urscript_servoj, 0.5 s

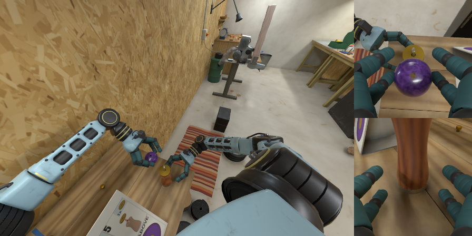R joints 10 58 -47 84 141 -67 -30, 340 -184 42, -6 96 -29, 100 7 0, 75, tips 19 -46 131, 19 45 131, -19 45 132, -19 -45 131. L joints 71 4 -76 69 112 -89 7, 376 -114 219, -58 -39 -72, -55 83 0, 47, tips 19 32 131, 19 -31 131, -19 -32 131, -19 33 131. Torso joints 819. Base. Camera 121 -51 665, 59 -43 -68, -59 -81 0
servoj([0.1683, 1.0112, -0.8286, 1.4575, 2.4564, -1.1676, -0.5316]) # right
rq_move(85) # right
set_thumb([0.019, -0.046, 0.131]) # right
set_index([0.019, 0.045, 0.131]) # right
set_middle([-0.019, 0.045, 0.132]) # right
set_ring([-0.019, -0.045, 0.131]) # right
servoj([1.2454, 0.0680, -1.3267, 1.1987, 1.9492, -1.5603, 0.1142]) # left
rq_move(148) # left
set_thumb([0.019, 0.032, 0.131]) # left
set_index([0.019, -0.031, 0.131]) # left
set_middle([-0.019, -0.032, 0.131]) # left
set_ring([-0.019, 0.033, 0.131]) # left
set_torso([0.819])
set_base([0.000, 0.000, 0.0000])

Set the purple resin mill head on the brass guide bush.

servoj([0.1675, 1.0118, -0.8284, 1.4577, 2.4569, -1.1677, -0.5324]) # right
rq_move(84) # right
set_middle([-0.019, 0.045, 0.131]) # right
servoj([1.2145, 0.0574, -1.3431, 1.3106, 1.9213, -1.4907, 0.2227]) # left
set_thumb([0.019, 0.031, 0.131]) # left
set_index([0.019, -0.032, 0.131]) # left
set_middle([-0.019, -0.017, 0.128]) # left
set_ring([-0.019, 0.016, 0.127]) # left
set_base([0.000, 0.000, -0.0002])
